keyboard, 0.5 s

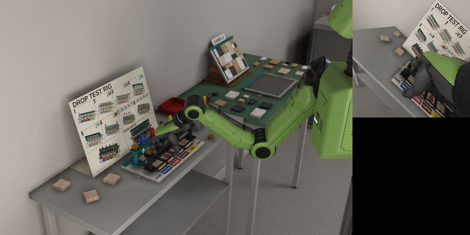R -45 870 1357, 0 100 0, -94 0 35, 44, tips 15 5 124, 16 86 125, 6 44 74, -10 40 66. Base. Camera 972, 0 47 88, 100 0 0

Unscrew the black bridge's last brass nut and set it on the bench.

> a39 w11 z2 index -1 1 0 B 0 0 -0.1
